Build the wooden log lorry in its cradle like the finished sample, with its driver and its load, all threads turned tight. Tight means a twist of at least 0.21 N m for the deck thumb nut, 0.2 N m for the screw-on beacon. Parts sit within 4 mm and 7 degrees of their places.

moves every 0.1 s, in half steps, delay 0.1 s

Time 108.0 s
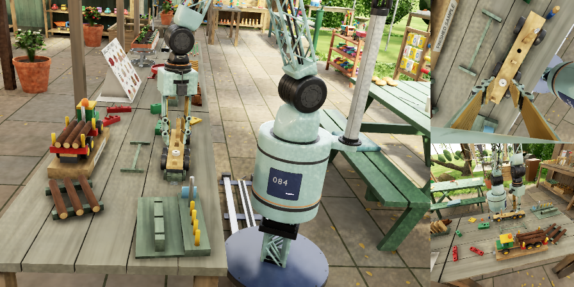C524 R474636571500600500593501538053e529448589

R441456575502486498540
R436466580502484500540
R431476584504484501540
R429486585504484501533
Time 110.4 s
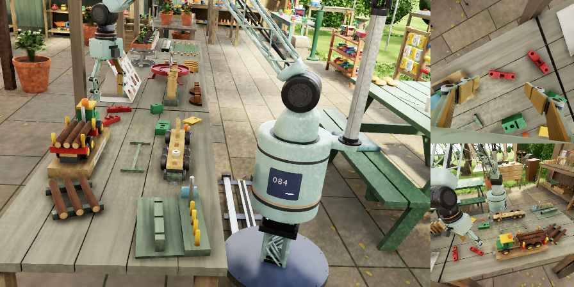C524 R393637669502600498552500585132e481481641

R500556500
R500542498
R502528498
R500520500
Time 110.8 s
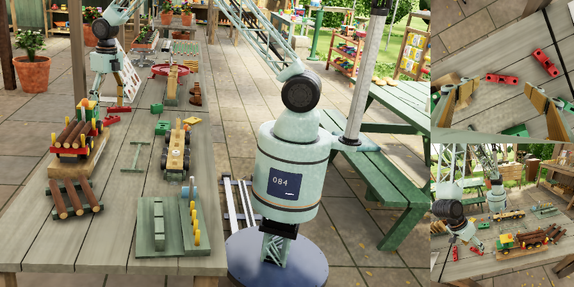C524 R393649669501600500552500585132e476486643

R500512500
R500508500
R500504500
hold
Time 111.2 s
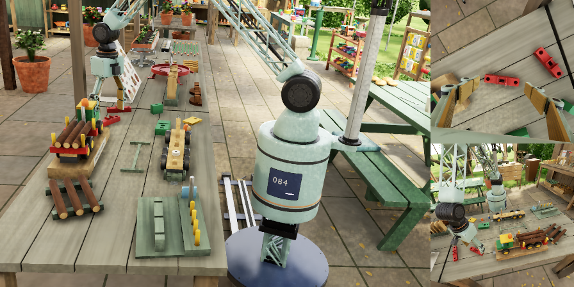C524 R393653669500600500552500585132e475488643

hold
R498516500
R498530498
R498540498500498500500
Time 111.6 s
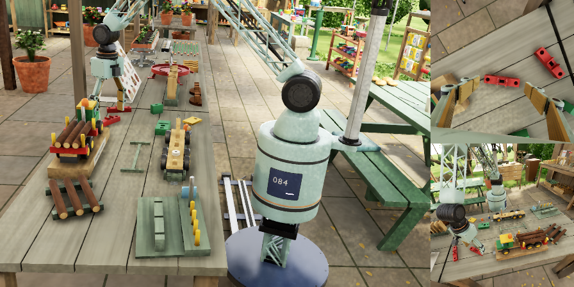C524 R392655669500600500552500585132e474488643

R502536500
R500530500
R500520500
R500510500
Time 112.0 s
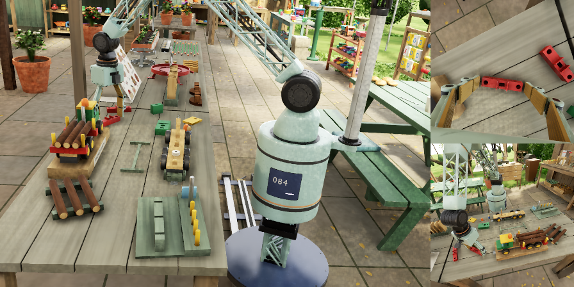C524 R392662669500600500551500586132e471493644

hold
hold
R500500500500500500460
R500500500500500500460
R500500500500500500460
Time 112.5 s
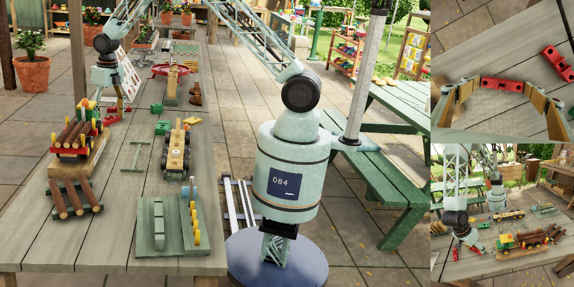C524 R392663669500600500551500586132e470493644

hold
R500500500500500500460
R500500500500500500490
R500500500500500500490
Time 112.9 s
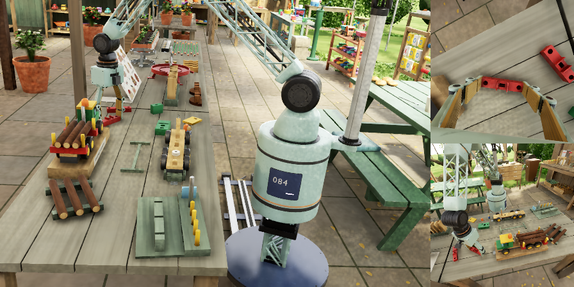C524 R392663669500600500551500586114e470493644

R500500500500500500490
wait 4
R500482500
R500460500
R500430500
R500410500500500500500
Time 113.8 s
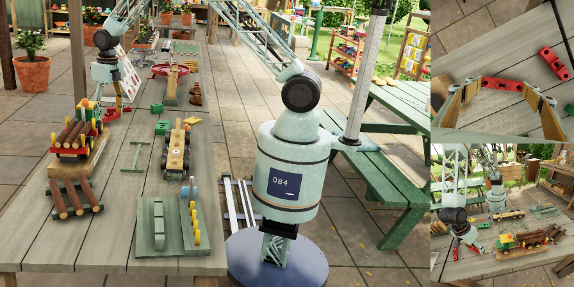C524 R392657669500600500551500586114e472491644

R502398498
R503398496
R511406484500504498500
R522416467500508498500
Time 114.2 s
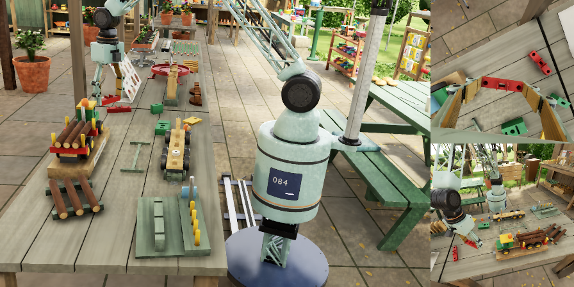C524 R393635668499600500552500586114e482480641

R540434444500514498500
R553450426498518498500
R561470415498520498500
R562482411498522498500
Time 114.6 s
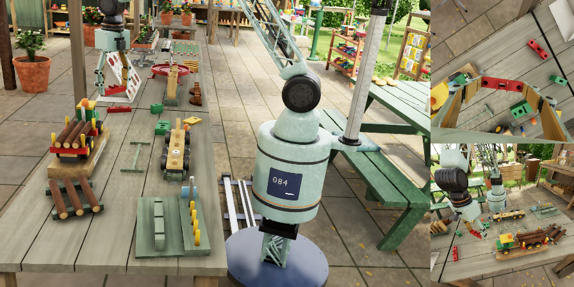C524 R402622655498600501561500579114e494468632

R564494409497522495500
R566500410497522495500
R564506409496522497500
R564508409496522497500
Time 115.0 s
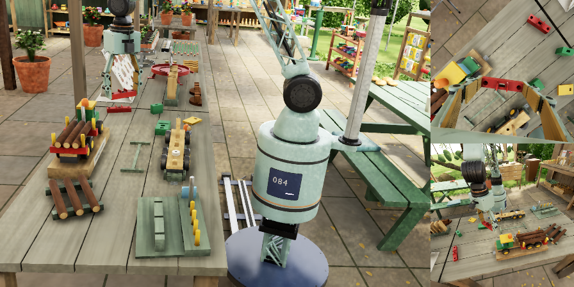C524 R416621635499600501574500567114e505460621

R564512409496522497500
R564514409496522497500
R564514409496522497500
R564514409496522497500
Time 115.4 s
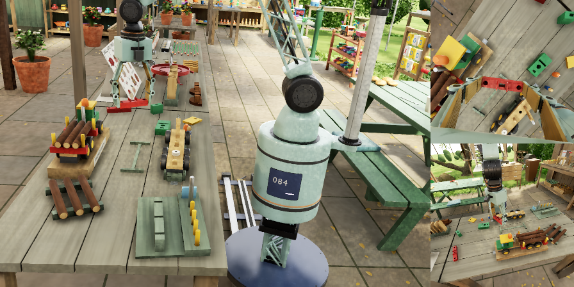C524 R431623615498600502584501554114e513454612

R564514409496522497500
R564514409496522497500
R564516409494522497500
R564514409494522497500
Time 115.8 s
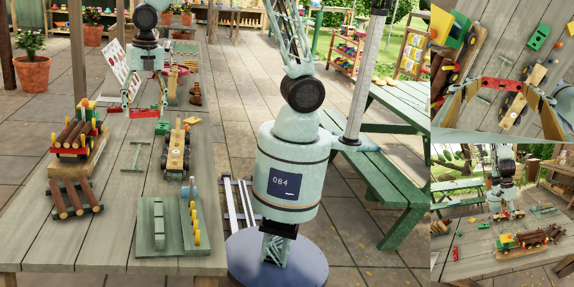C524 R445626596498600502592501539114e520451602

R562514409494522497500
R564514409496522497500
R564516409496522497500
R564516409494522497500
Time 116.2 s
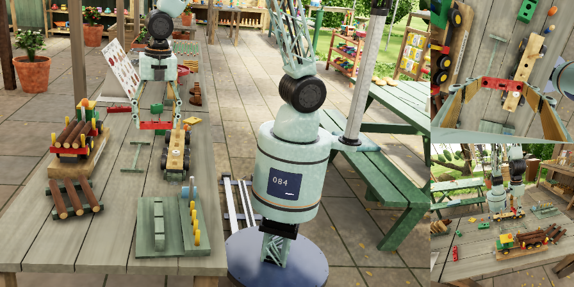C524 R458629576498600502598501522114e526449593

R561520413494520497500
R560524419494518497500
R548530431494512497500
R538534446494506497500
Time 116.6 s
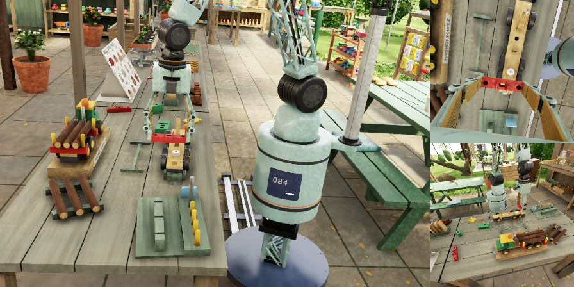C524 R472633558498600502600502507114e530449583

R524534464494504497500
R516530478496502497500
R508526489
R503520494
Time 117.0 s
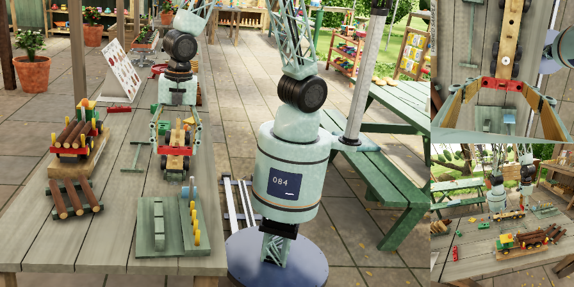C524 R477640551499600500600501505114e527451576

R500512498
R500508498
R500506500
R500502500
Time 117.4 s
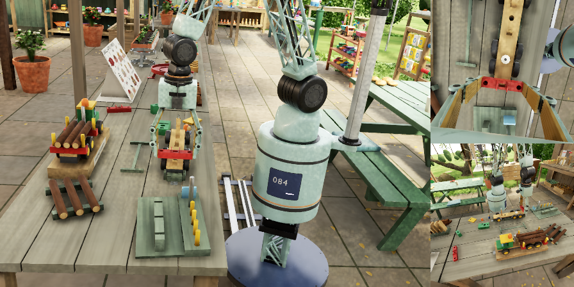C524 R477643550500600500600500505114e524453575

hold
hold
R500508498
R501516496
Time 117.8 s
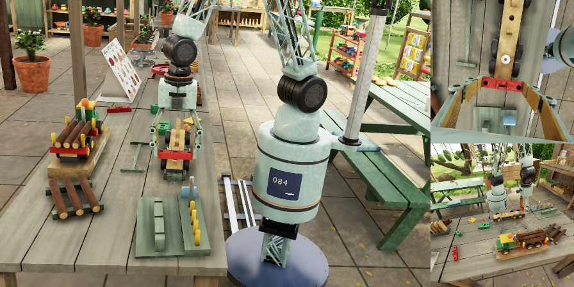C524 R477643550500600500600500505114e524453575

R498522498
R500522500
R500520500
R500516500
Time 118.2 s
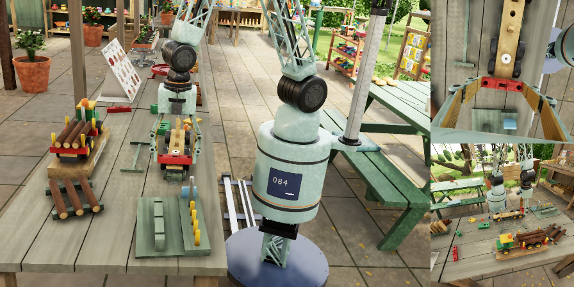C524 R477648550500600500600500505114e520455572

R500508500
hold
hold
hold
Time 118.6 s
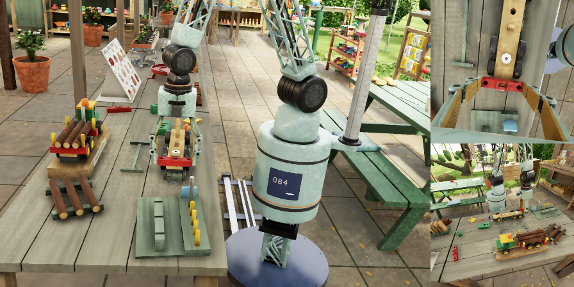C524 R477649550500600500600500505114e518456571

R500500500500500500513
hold
hold
hold
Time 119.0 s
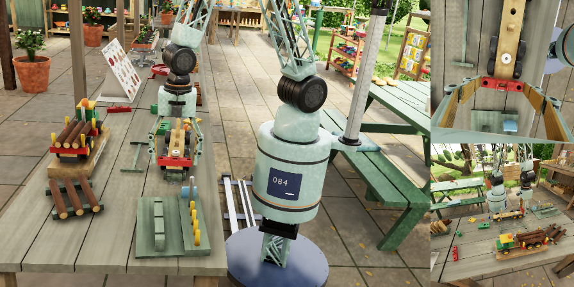C524 R477649550500600500600500505128e518456571

R500490500
R500474500
R502448500
R500424500
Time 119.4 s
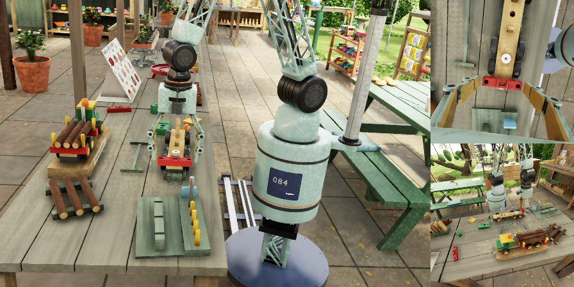C524 R477645550500600500600500505128e521455573

R496412510500500500504
R488416522
R477430543500498498500
R465448565
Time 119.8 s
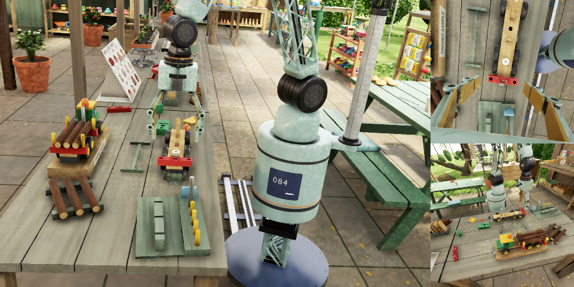C524 R475627553499600499600501505130e536447582

R455468584500496500500
R451482595502494500500
R449494599504494501500
R448504601504494501500
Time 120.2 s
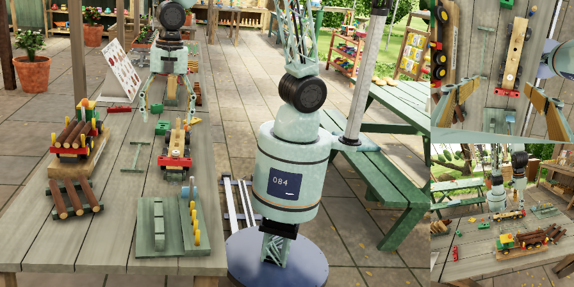C524 R466620572500600497600500509132e539444592

R448510601
R448516601506496501500
R449520599506494501500
R449522599506494503500
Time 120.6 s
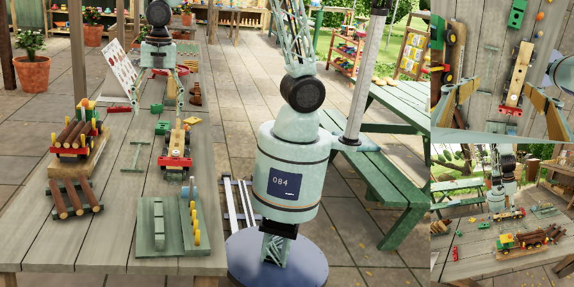C524 R455622593501600497599500513132e531447601

R451522599506494503500
R451522599506494501500
R448524601506494501500
R448524601506496503500
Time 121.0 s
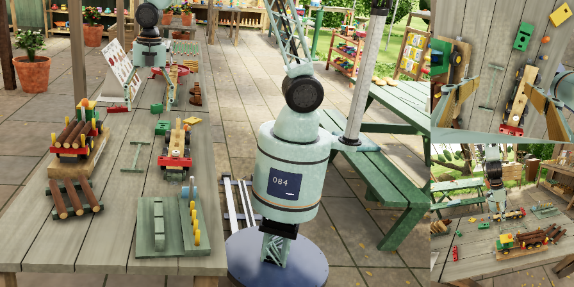C524 R444627614501600497598500518132e520451610

R448524601506496503500
R451524599506494503500
R451524599506494503500
R451522599506494503500
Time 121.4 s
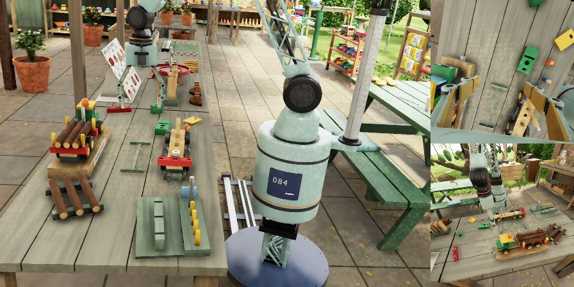C524 R433631635501600497598500522132e510457621

R449524599506494501500
R449524599506494501500
R448524601504496503500
R448524601504496503500
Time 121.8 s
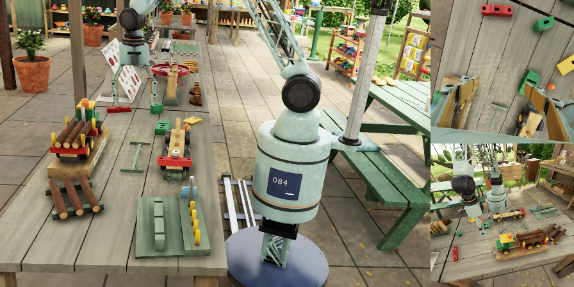C524 R422636656501600498596499527132e500464633

R449524599504494503500
R449524599506494503500
R450524601506494503500
R449526599504494503500
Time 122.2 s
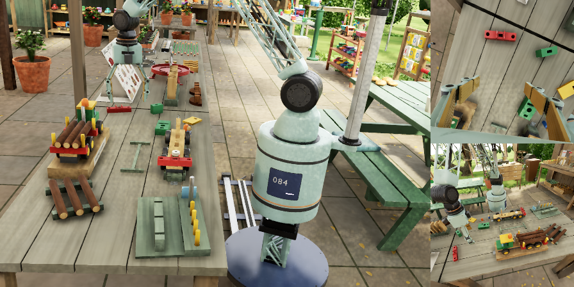C524 R410641680501600499595499531132e489476648

R451526597504494503500
R451524595
R457522586504498503500
R464524571504498503500
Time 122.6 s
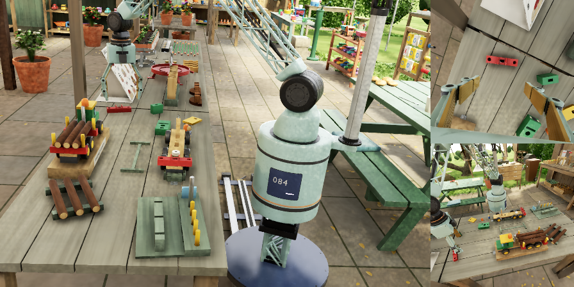C524 R401644698501600498594499534132e483485658

R471526554
R481526537
R488522524
R493520515
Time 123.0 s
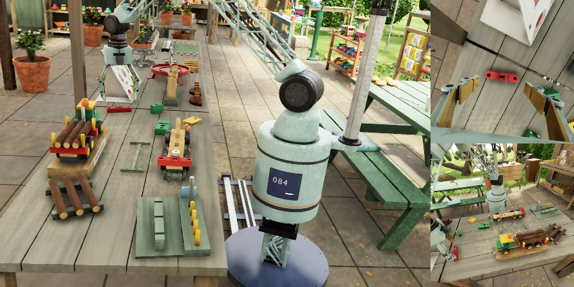C524 R395649708501600499594499534132e479494665

R495516507
R497512504
hold
R500504500
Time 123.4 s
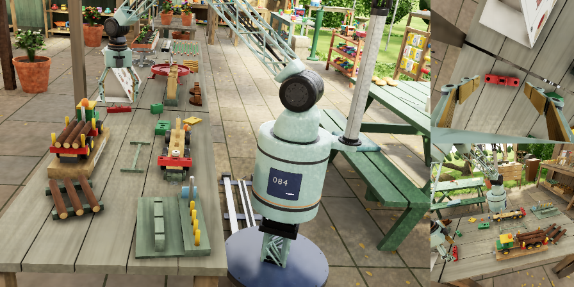C524 R395652710501600500594500534132e477496666

hold
hold
hold
R498514500
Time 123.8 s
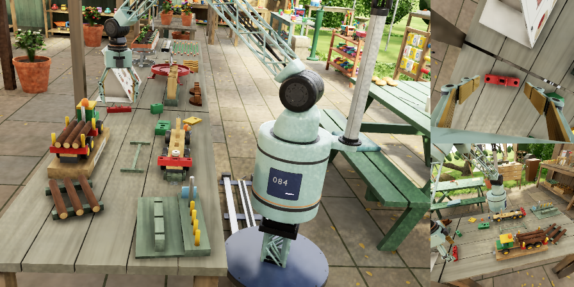C524 R395653710500600500594500534132e477496666

R498530500
R498540500
R500538500
R500530500
